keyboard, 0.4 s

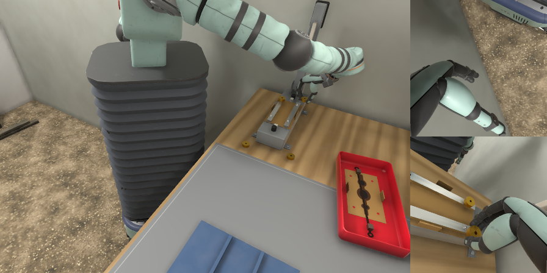R 374 505 835, 1 100 0, -58 0 82, 17, tips 13 24 104, 20 53 105, 5 55 105. L -320 866 1253, -72 67 18, -69 -71 -13, 81, tips 13 10 103, 18 -89 104, 3 -89 105. Base. Camera 1366, 2 64 77, 100 -3 0

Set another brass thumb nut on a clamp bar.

R> a12 f8 w6 q20 x15 thumb -1 -2 0 index 0 1 0 middle -1 1 0
